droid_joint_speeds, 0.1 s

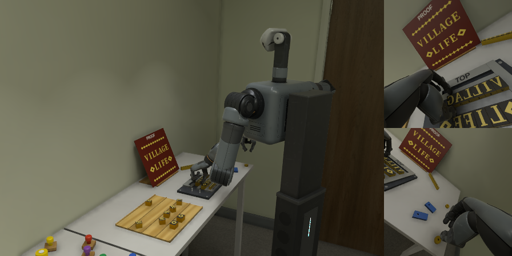R joints 16 91 -64 120 17 -18 60, 458 -313 926, 2 0 -100, 92 40 2, 16, tips 17 31 124, 25 63 125, 6 63 125, -13 41 67. L joints -1 19 -51 100 -28 -85 94, 436 113 839, 4 0 -100, -78 -62 -3, 16, tips 16 -24 123, 25 -67 125, 6 -45 63, -14 -43 56. Torso joints 789. Base. Camera -854 1256 1613, 73 -62 -27, -64 -77 2

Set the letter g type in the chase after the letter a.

[0.00, 0.00, 0.00, 0.00, 0.00, 0.00, 0.00, 0.84, 0.000, 0.000, 0.000, 0.000, 0.000, 0.000, 0.000, 0.000, 0.000, 0.000, 0.000, 0.000, 0.00, 0.00, 0.02, 0.09, 0.01, -0.07, -0.06, 0.81, 0.000, 0.000, 0.000, 0.000, 0.000, 0.000, 0.000, 0.000, 0.000, 0.000, 0.000, 0.000, 0.000, 0.000, 0.000, 0.00]
